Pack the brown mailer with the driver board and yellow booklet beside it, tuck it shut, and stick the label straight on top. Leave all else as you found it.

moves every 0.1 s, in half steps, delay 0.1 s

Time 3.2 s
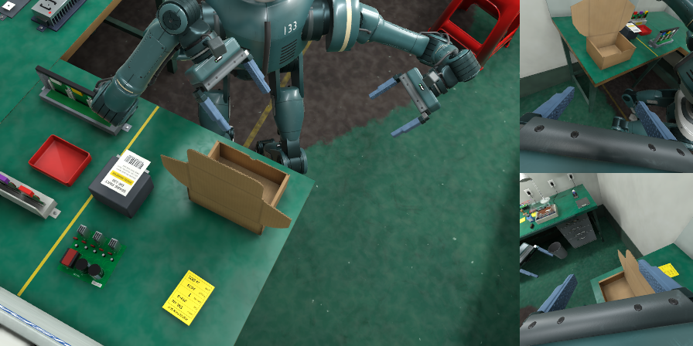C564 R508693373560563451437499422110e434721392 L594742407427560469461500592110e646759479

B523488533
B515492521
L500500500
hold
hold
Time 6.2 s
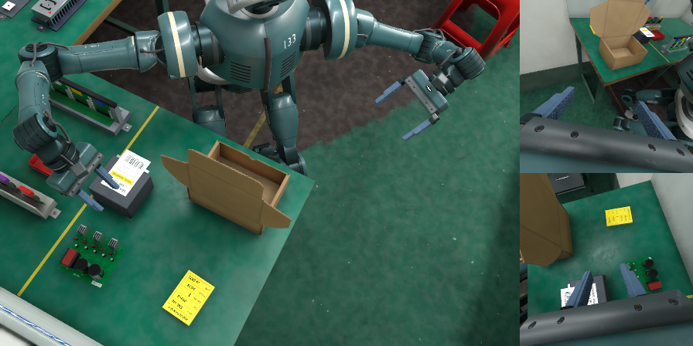C564 R429747346547585475455499411050e384730426 L599742404430560461451500587110e643758481

R432564432501496506500
R435566432502498508500
R438568431505498511500
R445566436507498514500
R456564441509498516500
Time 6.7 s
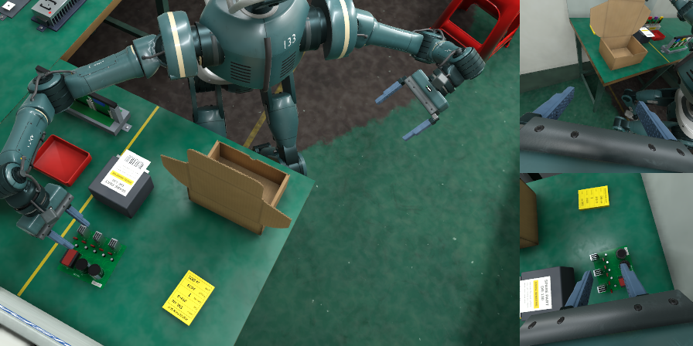C564 R411764329543588479458499409050e390741411 L599742404430560461451500587110e643758481

R470548455507498514500
R481532470505498511500
R491512484503500507500
hold
R500500500
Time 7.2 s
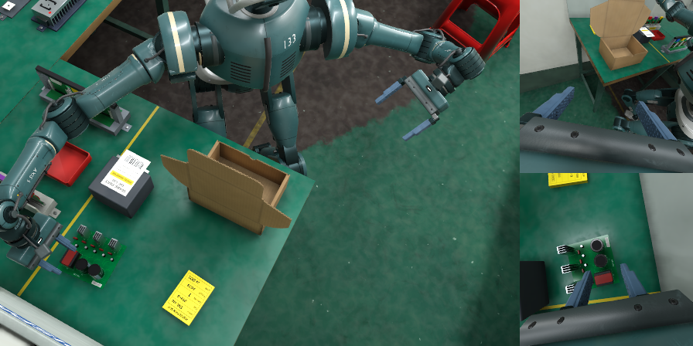C564 R404775319535593485460500408050e399744398 L599742404430560461451500587110e643758481

hold
hold
R515520506500498500500
R529542510500494500500
R535566505
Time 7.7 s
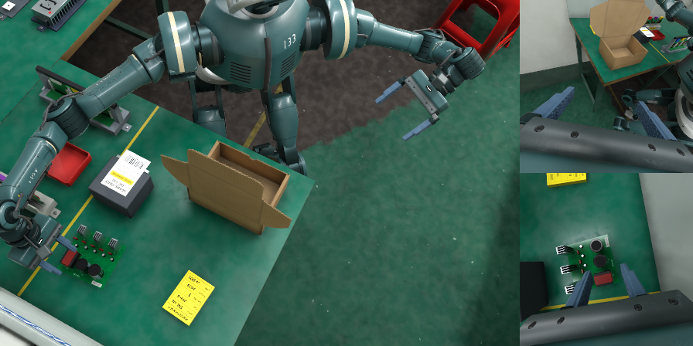C564 R405776319534593485460500408050e398745399 L599742404430560461451500587110e643758481

R532572495
R524560492
R515536496
R507518497
R504510498
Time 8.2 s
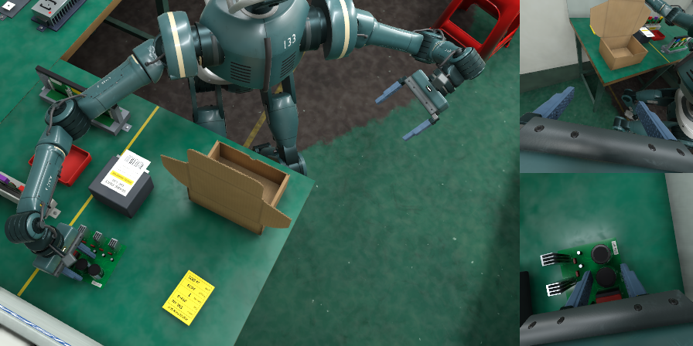C564 R412791319535593486462500407050e397750401 L599742404430560461451500587110e643758481

hold
hold
R500500500500500500460
R500500500500500500460
R500500500500500500460
